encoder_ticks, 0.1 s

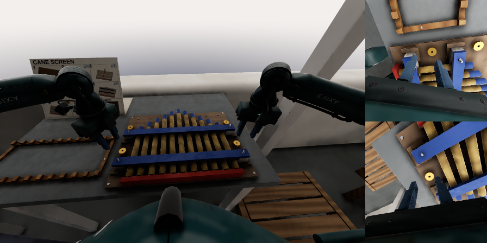R joints 84 62 -76 117 -88 99 -110, 397 -261 94, -1 1 -100, 26 97 1, 38. L joints 103 55 -98 117 -82 90 131, 397 217 96, -1 0 -100, 94 -35 -1, 38. Torso joints 302. Base. Head -4 42. Camera 113 -7 425, 74 -6 -67, -8 -100 0
3003,2755,1187,3382,1050,3174,794,38,3217,2675,937,3382,1120,3068,3538,38,302,0,0,2048,1998,2525

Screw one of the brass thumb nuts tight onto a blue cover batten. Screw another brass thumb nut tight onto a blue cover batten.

3006,2736,1173,3357,1038,3164,509,38,3206,2654,931,3355,1106,3053,3667,38,303,0,0,2048,1997,2525
